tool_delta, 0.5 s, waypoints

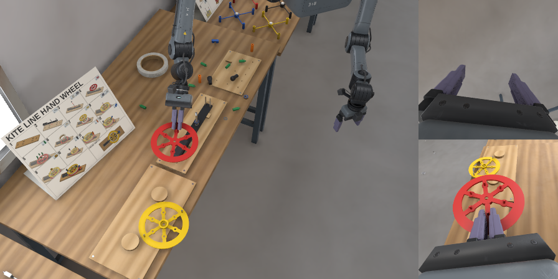R -127 1161 905, -10 62 -78, -99 -1 12, 11. L 595 1354 1062, 0 100 0, 94 0 34, 94. Base. Camera 2097, 0 81 59, 100 0 0

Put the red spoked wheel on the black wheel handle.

R414464401555505460489 L500500500500500500500 B500500500
